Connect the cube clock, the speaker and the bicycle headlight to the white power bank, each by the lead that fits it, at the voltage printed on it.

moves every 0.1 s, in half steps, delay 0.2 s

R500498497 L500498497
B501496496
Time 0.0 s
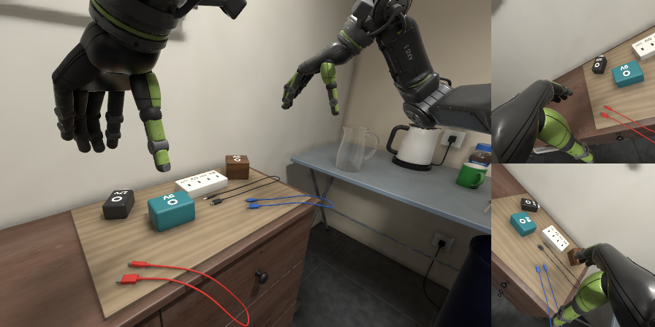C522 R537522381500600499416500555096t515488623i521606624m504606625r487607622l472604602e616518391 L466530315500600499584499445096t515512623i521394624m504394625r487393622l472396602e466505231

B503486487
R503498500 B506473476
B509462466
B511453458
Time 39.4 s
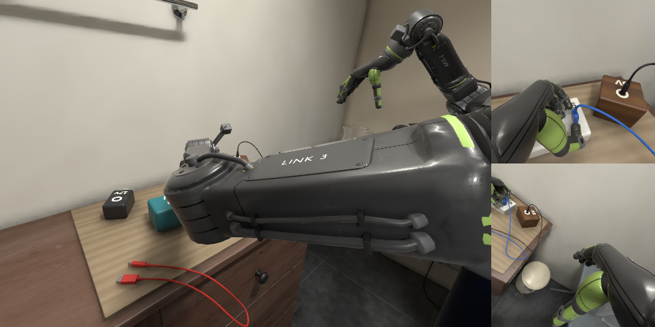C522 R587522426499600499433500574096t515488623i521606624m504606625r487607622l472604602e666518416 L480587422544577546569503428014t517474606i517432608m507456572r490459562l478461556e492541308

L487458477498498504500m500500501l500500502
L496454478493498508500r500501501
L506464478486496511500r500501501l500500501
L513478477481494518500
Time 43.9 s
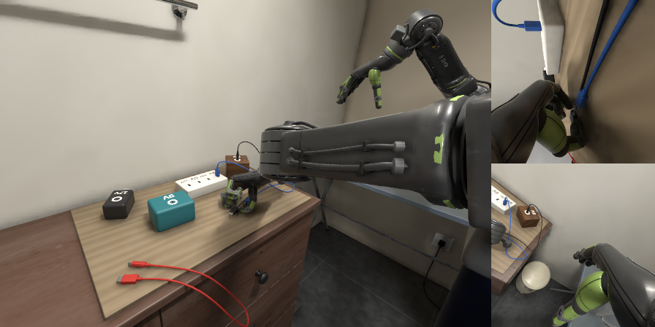C522 R587522426499600499433500574096t515488623i521606624m504606625r487607622l472604602e666518416 L496598383469565431591500459013t517472606i517433608m506457574r490460566l479461559e519536336

Li501505500
Lt501499500i501505500
Lt500498500i500506500
Lt500497500i500503499
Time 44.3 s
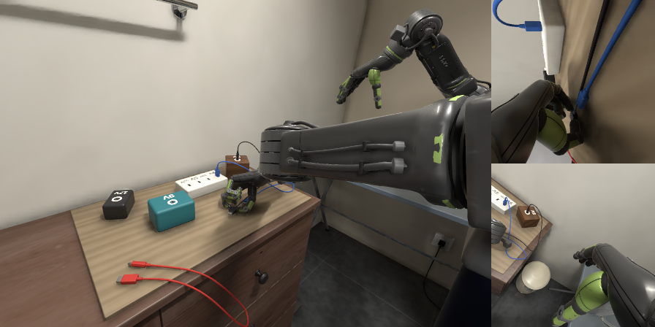C522 R587522426499600499433500574096t515488623i521606624m504606625r487607622l472604602e666518416 L496598383469565431591500459007t517468606i518437608m506457574r490460566l479461559e519536336

Lt501497498i501505497r500500499
Lt502488493i503513492m500500497r500500497l500499498
Lt503480488i505521487l501500497
Lt503478487i505522485m500500497r500500497l501499497
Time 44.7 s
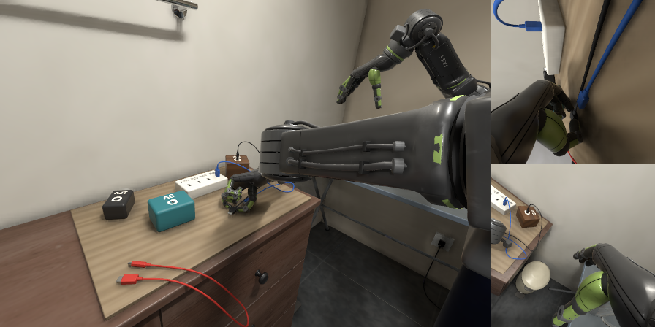C522 R587522426499600499433500574096t515488623i521606624m504606625r487607622l472604602e666518416 L496598383469565431591500459005t517467606i518438608m506457574r490460566l479461559e519536336

Lt503477487i505523485m500500497r500500497l501499498
L502498496t503477486m500500497r500500497l501499498
L502492496m500500497r500500497l500500498
L499480496i505523483m500500497r500500497l500500498
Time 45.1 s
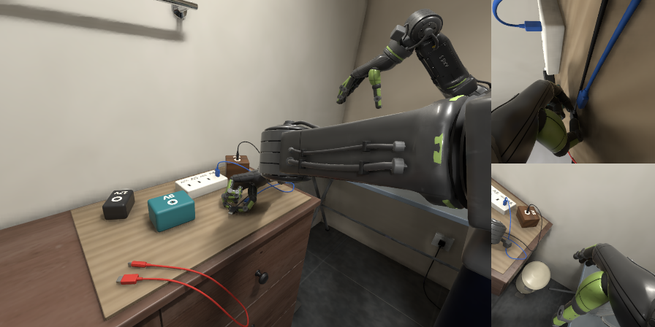C522 R587522426499600499433500574096t515488623i521606624m504606625r487607622l472604602e666518416 L496598383469565431591500459004t517466606i518439608m506457570r490459562l479460556e519536336

L499468496t502481488i504520486m500500497l500500498
L500468497t502485491i504517490m500500497r500499497l500499498
L500474497t501489494i502513493m500500497l500499498
L500484497t501490494i503512493l500499498
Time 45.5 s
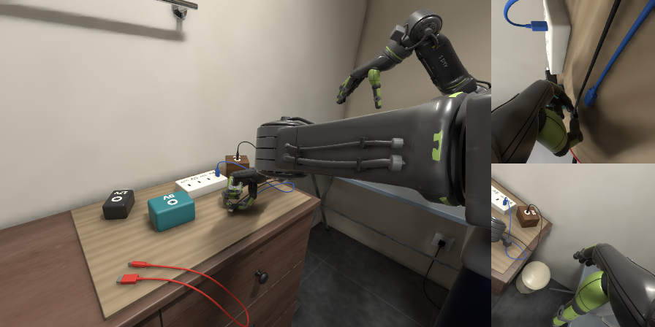C522 R587522426499600499433500574096t515488623i521606624m504606625r487607622l472604602e666518416 L496594383469565431591500458004t518466606i519439608m506457566r490460559l479460553e517534336

Lm500499498r499499499
hold
hold
L497492500504500499500
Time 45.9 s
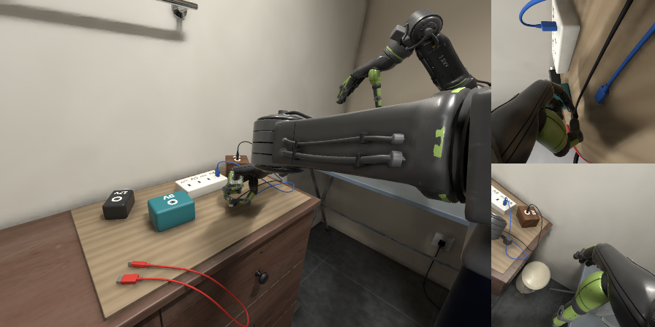C522 R587522426499600499433500574096t515488623i521606624m504606625r487607622l472604602e666518416 L496591383469565431591500459004t518467606i520439608m506456563r490458556l478459551e516532336

L492486503509502495500
L485480507518504491500
L480476510526506488500
L477474513529506485500
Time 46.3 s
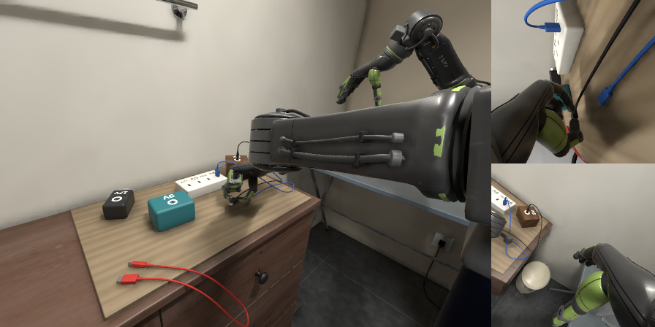C522 R587522426499600499433500574096t515488623i521606624m504606625r487607622l472604602e666518416 L495590384469568433591500458004t518467606i520439608m506456562r490458556l478459551e514531335

L477474516531506484500e451468467
L478480514532508483500e452472464
L477484513531508484500t501488495i500513493m500499500r500499499
L475486514531506484500
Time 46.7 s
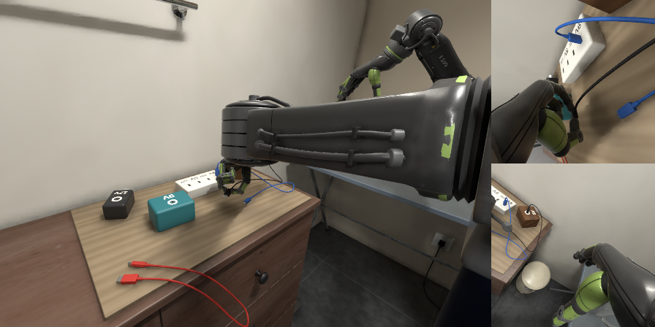C522 R587522426499600499433500574096t515488623i521606624m504606625r487607622l472604602e666518416 L491585388475583451589499454004t518467606i520439608m506456562r490458556l478459551e503525328

L474486515531506481500t502489495i502512493
L474488515531508481500
L475488514529508482500
L477488513529506482500t500489495
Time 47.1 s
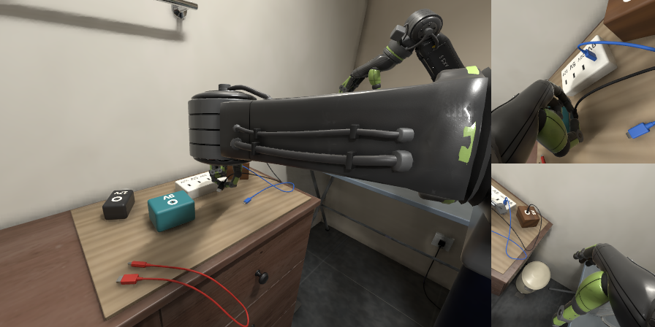C522 R587522426499600499433500574096t515488623i521606624m504606625r487607622l472604602e666517416 L486583393484595473586499449005t518467606i518439608m506455562r490457556l478459550e493522319

L475490514531506481500
L473490514530506480500
L474490512530508480500t501487493i502514492
L475490514530508480500t501489495i502511494
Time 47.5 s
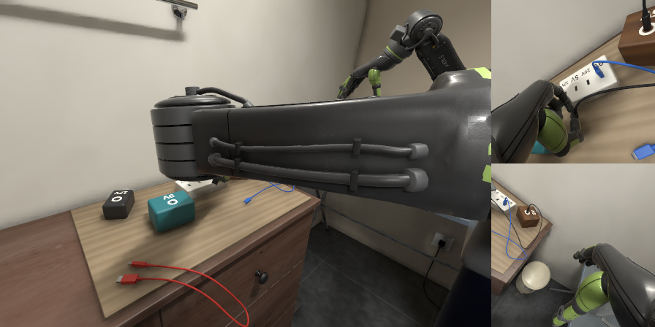C522 R587522426499600499433500574096t515488623i521606624m504606625r487607622l472604602e666517416 L481581397497600495583500444005t518467606i518440608m506455562r490457556l478459550e487523310

L474490515530508480500t501488494i503512493
L474492515530506480500t501485492i503515491
L474494515527506479500t502483490i503517489
L475496514527508479500t502481489i501519487
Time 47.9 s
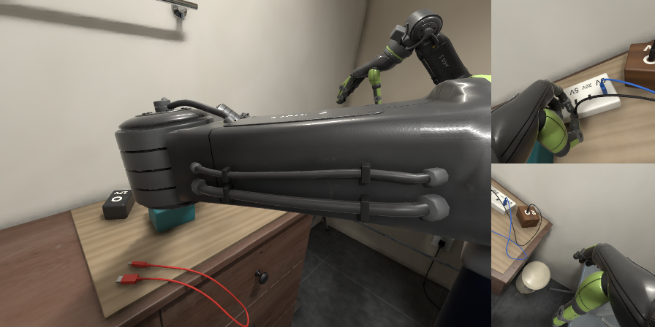C522 R587522426499600499433500574096t515488623i521606624m504606625r487607622l472604602e666517416 L476580402514598517579499439005t518467606i519439608m506455562r490457556l478459550e483526301

L474496512528506478500t503479487i502521485
L475500514528506478500t503476485i504523483
L475502514525506480500t503478486i504521485
L482508509519504485500t502482489i504518488l500499500
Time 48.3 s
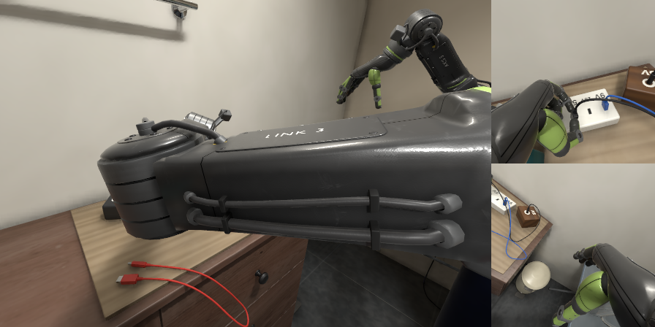C522 R587522426499600499433500574096t515488623i521606624m504606625r487607622l472604602e666517416 L471579407530589535576500435005t518467606i519440608m506455562r490457556l478459550e482531297

L489514506513502490500i503517489
L495514504t501487493i503513492m500500499r500499499
L499512498503500498500t500489494i501511493
Li500511493
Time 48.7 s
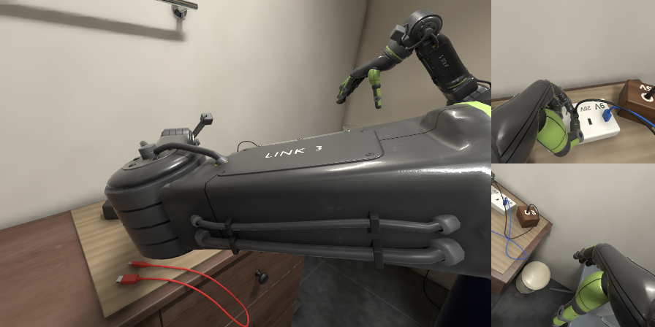C522 R587522426499600499433500574096t515488623i521606624m504606625r487607622l472604602e666517416 L467581410542579546574500433005t519467607i519440608m506455562r490457556l478458550e484535297

Lm500500501
L500498497
hold
hold
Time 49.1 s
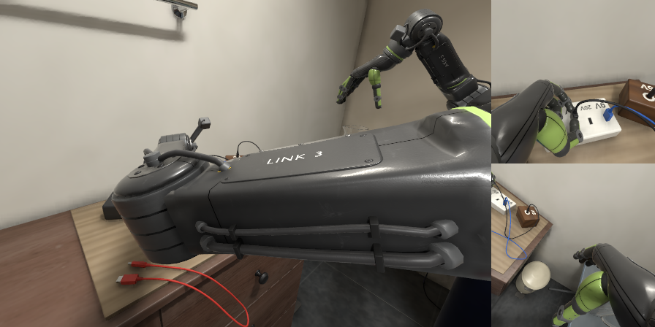C522 R587522426499600499433500574096t515488623i521606624m504606625r487607622l472604602e666517416 L467582410543577547574500432005t518467606i519439608m506455562r490457555l478458550e484537297

hold
hold
L502500499
L502502499
L500504497500500497500
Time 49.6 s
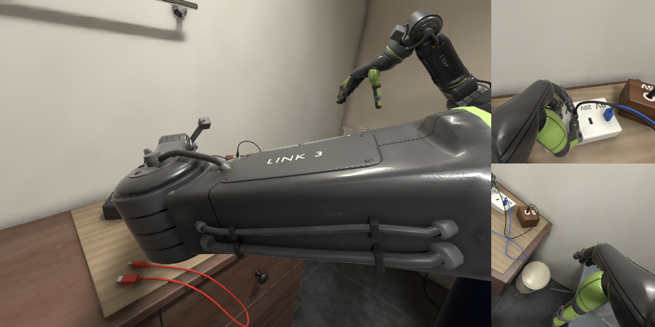C522 R587522426499600499433500574096t515488623i521606624m504606625r487607622l472604602e666517416 L467582410542577547574500433005t517467606i520439608m506455562r490457555l478458550e484537297

L500504497
L502504499500500497500
L502504499503502498500
L502504499t502489495r500500501
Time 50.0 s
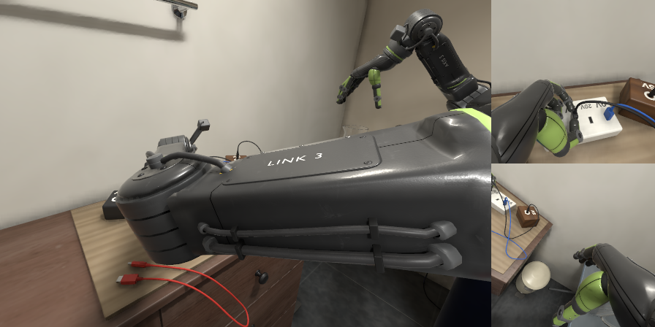C522 R587522426499600499433500574096t515488623i521606624m504606625r487607622l472604602e666517416 L467584410544577547574499432005t517467606i520439608m506455562r490457555l478458550e485537298

L502504499502500499500
L502506499
L500508497
L500510497
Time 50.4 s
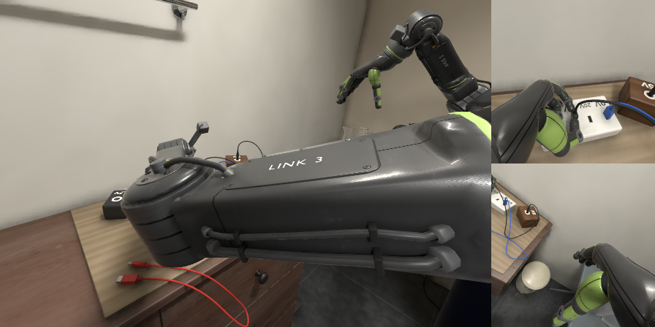C522 R587522426499600499433500574096t515488623i521606624m504606625r487607622l472604602e666517416 L467585411545576548573499432005t518467606i520439608m506455562r490457556l478458550e486539298

L500516497t502488494i500513493
L500518497t502485493i501515492
L502522496t502483491i504516490
Lt501481489i504518488
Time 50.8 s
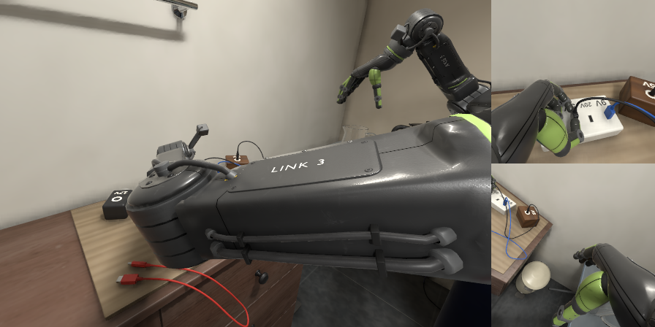C522 R587522426499600499433500574096t515488623i521606624m504606625r487607622l472604602e666517416 L467586411545575548573500432005t519467606i518439608m506455562r490457556l478458550e486540299

Lt501478488i505520487
Lt501476486i505522486
hold
Lt500476485
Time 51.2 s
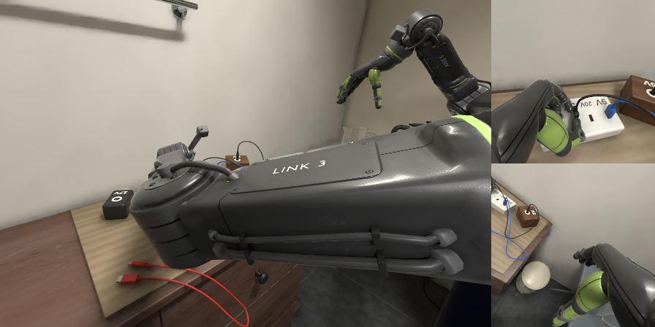C522 R587522426499600499433500574096t515488623i521606624m504606625r487607622l472604602e666518416 L467587411545575548573500432005t521467606i518440607m506455562r490457556l478458550e487540299

hold
L502514493
L503516490
L504520489
L504524489
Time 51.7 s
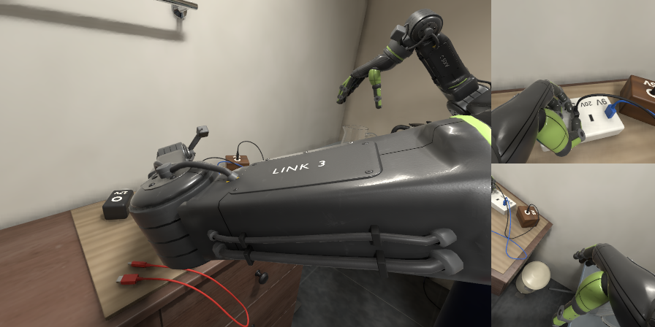C522 R587522426499600499433500574096t515488623i521606624m504606625r487607622l472604602e666518416 L467587411545575548573500432005t521467606i518440607m506455562r490457556l478458550e487540299

L504526489496500498500
L504530489
hold
L507526492
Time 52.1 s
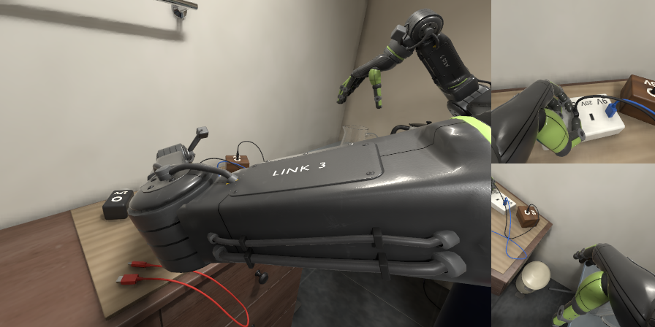C522 R587522426499600499433500574096t515488623i521606624m504606625r487607622l472604602e666518416 L467588410545575549573500432005t521467606i518439608m506455562r490457556l478458550e487541299

hold
hold
hold
hold
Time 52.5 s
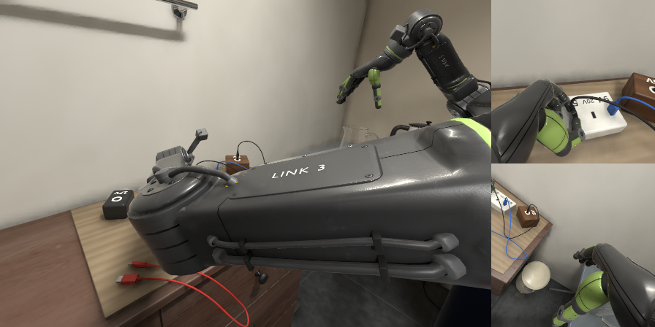C522 R587522426499600499433500574096t515488623i521606624m504606625r487607622l472604602e666518416 L466589410545575549574500432005t521467606i518439608m506455562r490457556l478458550e487541298

hold
L506518495
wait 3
L506512495
L505508496
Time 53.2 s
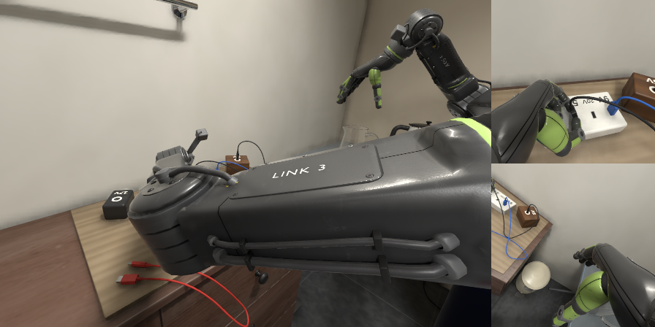C522 R587522426499600499433500574096t515488623i521606624m504606625r487607622l472604602e666518416 L466589410545575549574500432005t521467606i518439608m506455562r490457556l478458550e487541298

L502500496i505523484
L500494497498500501500
L502490499495502506500
L502488499493506513500
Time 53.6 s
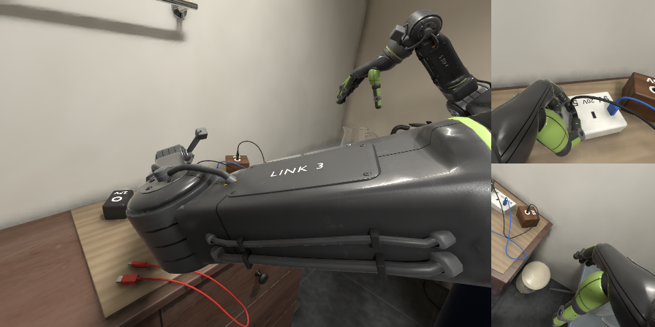C522 R587522426499600499433500574096t515488623i521606624m504606625r487607622l472604602e666518416 L466589410545576548573499432004t521466606i518439608m506455562r490457556l478458550e486541298

L501490502492508516500t499480488i504520487r500500499
L501494502491508517500t498485491i503516490m500500498r500499498l500500499
L503494500489508519500t498489494i502512493
L504496499491508517500t499490494m500500499
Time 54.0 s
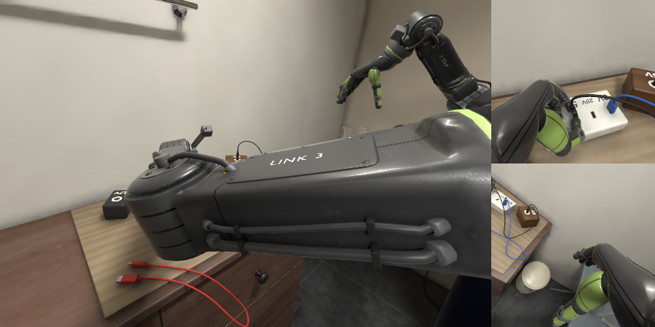C522 R587522426499600499433500574096t515488623i521606624m504606625r487607622l472604602e666517416 L466588410539582541570502429004t521467606i518439608m506455562r490457556l478458550e486538299

L503494500492506516500t500490495m500500501r500500501l501500501
L502496499493504513500
hold
L500498497498502501500
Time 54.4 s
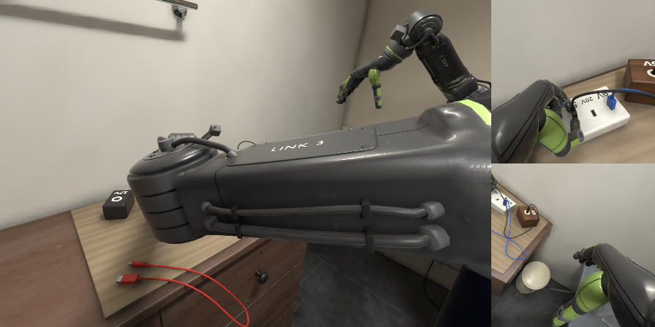C522 R587522426499600499433500574096t515488623i521606624m504606625r487607622l472604602e666517416 L466587410530589533566506425005t519467606i518439608m506455561r490456555l478458550e486535302

L500498497
hold
L500498497502500499500
L500498497504498495500
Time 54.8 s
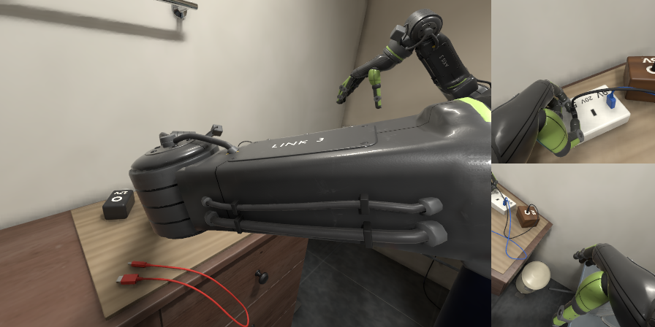C522 R587522426499600499433500574096t515488623i521606624m504606625r487607622l472604602e666517416 L466587410529590532565506424005t519467606i518440608m506455562r490456556l478458551e486534302

L499500496505496491500
L499500496507494489500
L500502497505496491500
L500504497502498493500
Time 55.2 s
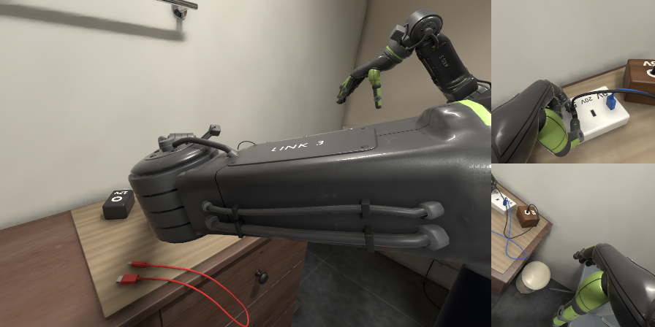C522 R587522426499600499433500574096t515488623i521606624m504606625r487607622l472604602e666517416 L466588410532588535566505425005t519467606i518440608m506455562r490456556l478458551e486535302

L502506499
L502508496
L502510496t501487494m500500501r500501500l500501500
Lt502485493i503514492
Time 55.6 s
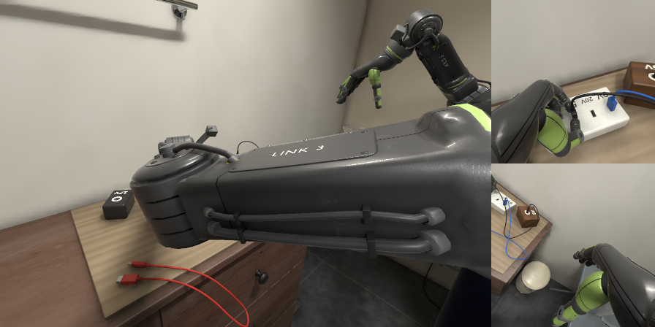C522 R587522426499600499433500574096t515488623i521606624m504606625r487607622l472604602e666517416 L466588410535586537568503427005t519467606i518440608m506455562r490456556l478458551e486536302

L503510498t502483491i504516491
Lt502480489i504518489
Lt501478487i504520487
Lt501476485i505522485
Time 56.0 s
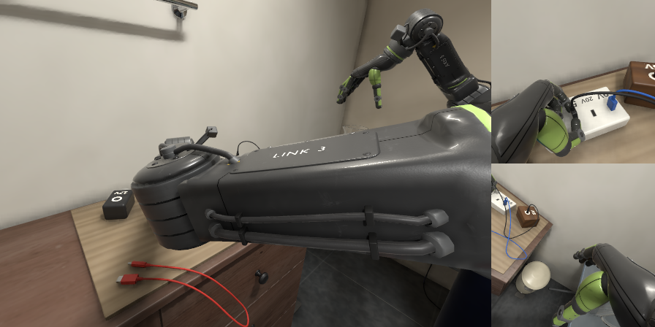C522 R587522426499600499433500574096t515488623i521606624m504606625r487607622l472604602e666518416 L466589410535586537568504427005t521467606i518440607m506455563r490457556l478458551e486537302

hold
hold
hold
hold
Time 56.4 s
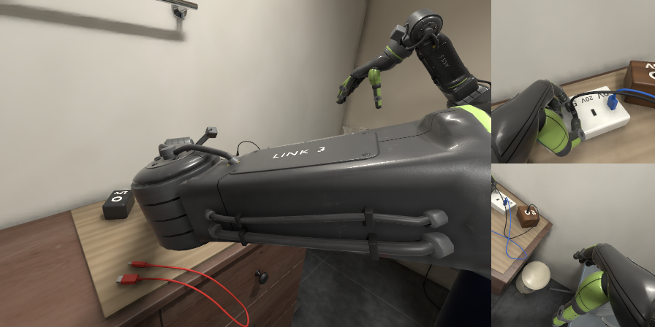C522 R587522426499600499433500574096t515488623i521606624m504606625r487607622l472604602e666518416 L466589410535586537568504427005t521467606i518440607m506455563r490457556l478458551e486537302

L502506499500504500500
L503504500500508500500
L503506500500510500500
L503506500500510500500
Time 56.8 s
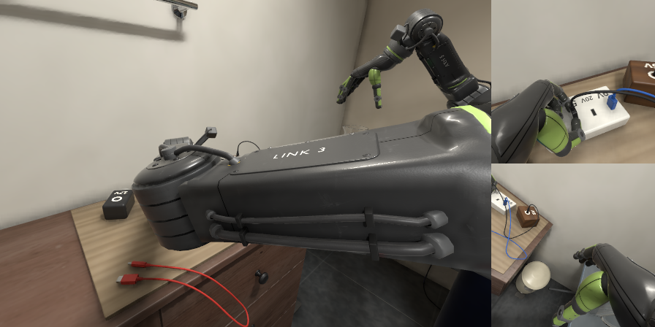C522 R587522426499600499433500574096t515488623i521606624m504606625r487607622l472604602e666518416 L466589410536586537567504425005t521467606i518440608m506455563r490457556l478458551e486537302

L504508499
L504510499498500501500
hold
hold
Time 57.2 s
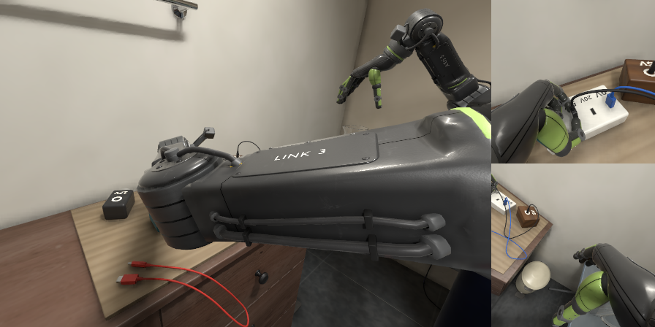C522 R587522426499600499433500574096t515488623i521606624m504606625r487607622l472604602e666518416 L466589410538586535563504422005t521467606i518440608m506455563r490457556l478458551e487537303

hold
L503506500498502501500
L502500499498504504500
L502496499498504504500
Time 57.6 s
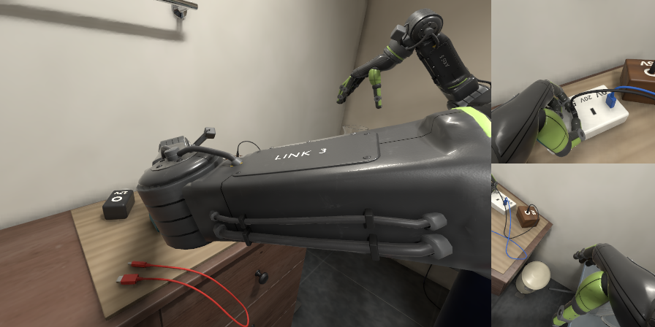C522 R587522426499600499433500574096t515488623i521606624m504606625r487607622l472604602e666518416 L466589410537586535563504423005t521467606i518440608m506455563r490457556l478458551e487537303

L502494499498504504500
hold
hold
Lt501478486i505521486
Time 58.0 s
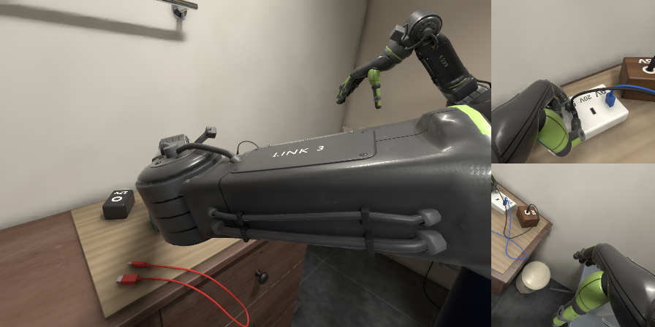C522 R587522426499600499433500574096t515488623i521606624m504606625r487607622l472604602e666518416 L466589410536588533561505421005t521467606i518440608m506455563r490457556l478458551e487537303

Lt501482489i504517489m500500499r499499499l500499500
Lt500486492i503513492m500500498r499499498l500499499
L502496496t499489494i502511494r500499499
Lm501500500l501500500
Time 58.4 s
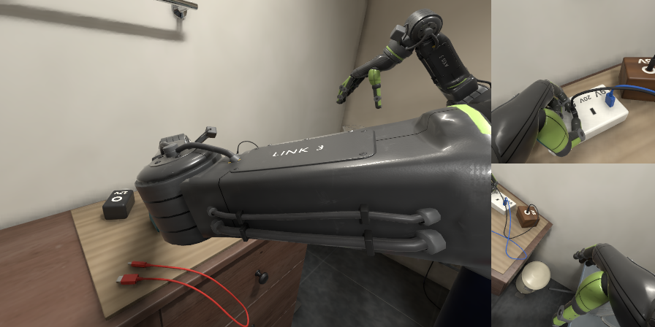C522 R587522426499600499433500574096t515488623i521606624m504606625r487607622l472604602e666517416 L466589410536588533561505421005t521467606i518440608m506455562r490457555l478458550e487536303

Lm500500501r500500501
L500500497
L500504497
L502506496
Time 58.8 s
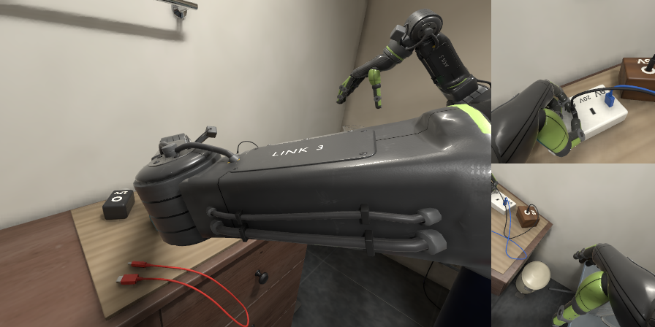C522 R587522426499600499433500574096t515488623i521606624m504606625r487607622l472604602e666517416 L467588410536588533561505421005t521467606i518440608m506455562r490456555l478458550e487536303

L502506496t500487494i502512494
L502508496t501485492i503514492
Lt501483490i504516490l500501501
Lt501480489i504518489
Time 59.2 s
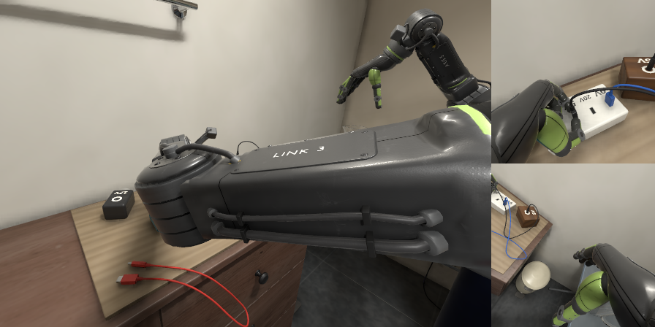C522 R587522426499600499433500574096t515488623i521606624m504606625r487607622l472604602e666517416 L466589410535587533561505421005t521467606i518440608m506455562r490456555l478458550e487537303

Lt501478487i505520487
Lt501476485i505522485
L503508498
L503510498
L503512498
L503516498
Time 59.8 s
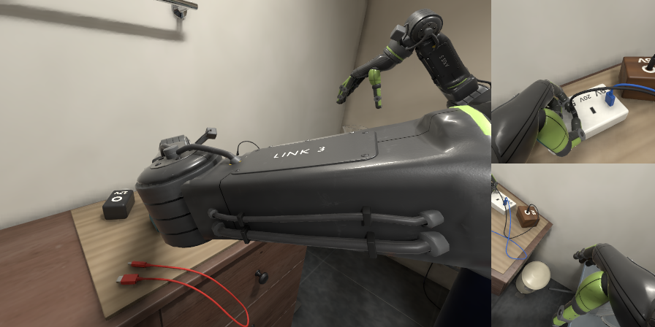C522 R587522426499600499433500574096t515488623i521606624m504606625r487607622l472604602e666518416 L466589410535587533561506421005t521467606i518440608m506455562r490456556l478459551e487537303

L503518498
L503518498
hold
hold
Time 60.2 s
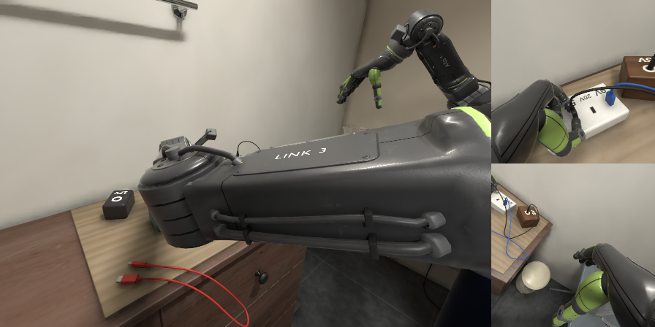C522 R587522426499600499433500574096t515488623i521606624m504606625r487607622l472604602e666518416 L466590410535587534561506421005t521467606i518440608m506455562r490456556l478459551e487537303

L503512498t500487494i502512494
L503506498t500499500i500501500
L503502498t500502500i500498500
L503496498t500504500i500496500
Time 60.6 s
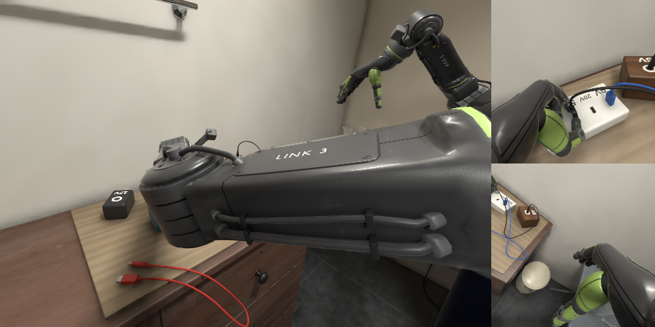C522 R587522426499600499433500574096t515488623i521606624m504606625r487607622l472604602e666518416 L466590410535587534561506421005t521467606i518440608m506455562r490456556l478459551e487537303

hold
L500492497i500498500m500500501
L500488497t498500500m500501505r500500503l500501501
L500480497t497500501m500502507r500501504l501502505
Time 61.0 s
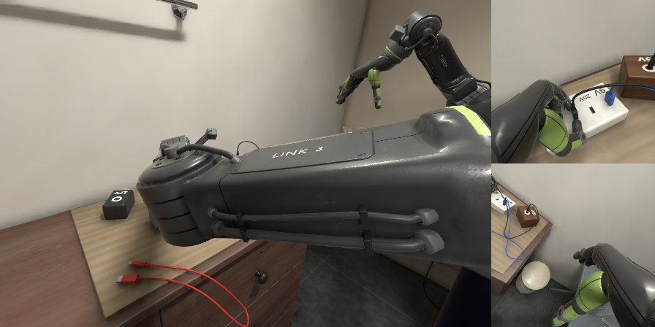C522 R587522427499600499433500574096t515488623i521606624m504606625r487607622l472604602e666518416 L467590410536588533561505421011t521471606i518436608m506455562r490456556l478459551e487537303

L500476497m500502507r500503507l501501504
L500474497t498495500i500505500m500500508r500503508l501501507
L502474499m500500505
L500476500i500505500
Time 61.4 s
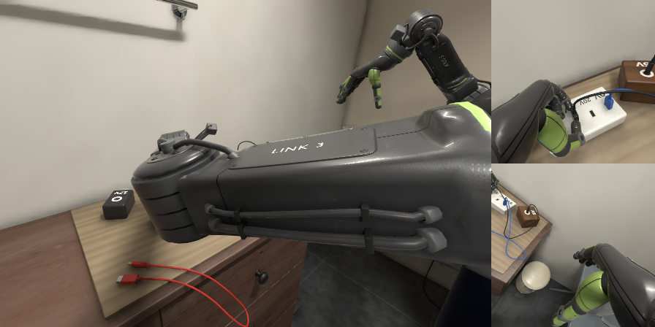C522 R587522426499600499433500574096t515488623i521606624m504606625r487607622l472604602e666517416 L467586410536588533561505421009t519471607i518436608m506457570r490459562l478460555e486535303

L499484498t500500499i500502499
L500492497t500497498i501505497m500500498r500500498l500500499
Lt500497498i501505497m500500497r500500497l500500497
Lt500498501i501504501m500500501r500500501l501500500
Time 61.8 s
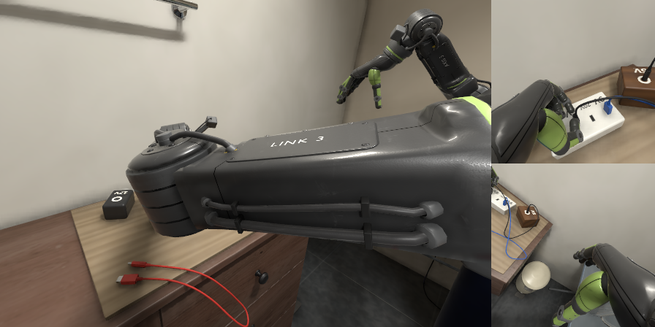C522 R587522426499600499433500574096t515488623i521606624m504606625r487607622l472604602e666517416 L466582411536588533561505421003t518467606i518441608m506457574r490460566l479461560e485533302

Lt500498502i500503502r500500502
L503502498t500498502i500503502l500500502
L503506498t500497500i500504500
L503510498t499496500
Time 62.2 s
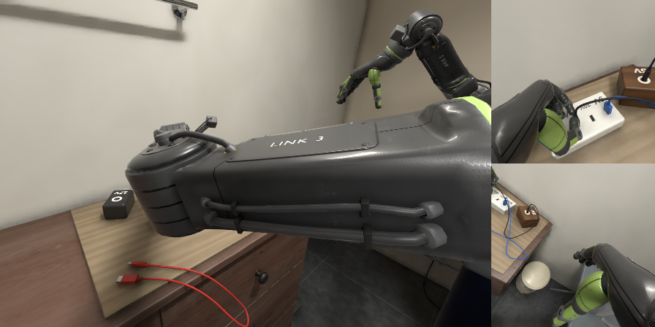C522 R587522426499600499433500574096t515488623i521606624m504606625r487607622l472604602e666517416 L467582411536588533561505421000t518464606i519446608m506457574r490460566l479461559e485533302

L503514498t500499499i500502499
L503520498t500495497i501506497m500499499r500500498l501500498
L502524496t501492495i502509494m500500497r500500497
L501528494t501489495i502511494m500500497r500500497l501500497
